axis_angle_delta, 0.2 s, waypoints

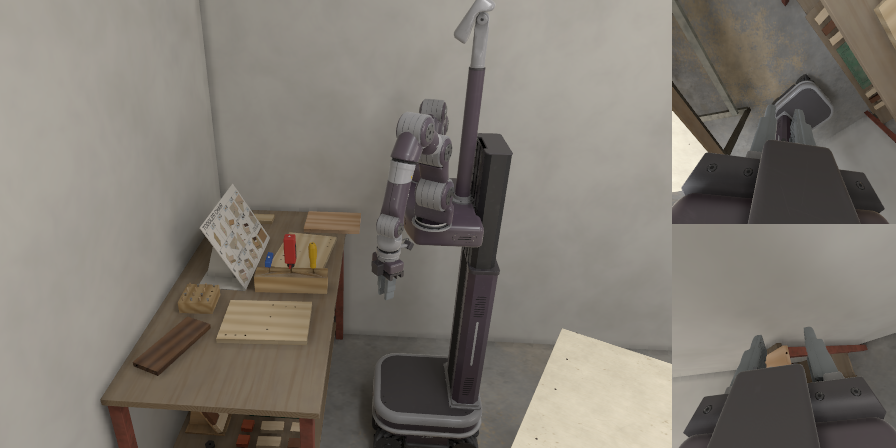R 125 -519 911, 47 -75 -46, -65 6 -76, 50. L 205 443 1011, 1 0 -100, 58 -81 0, 22. Base. Camera 235 1766 1908, 8 -89 -45, -100 -9 0

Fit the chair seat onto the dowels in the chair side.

right position: 4.4 0.9 -4.3; rotation: 0.07 -0.91 0.41 14.6
left position: 0.0 -0.1 0.0; rotation: 0.77 0.09 -0.63 0.5
base: 0.0 0.0 0.0
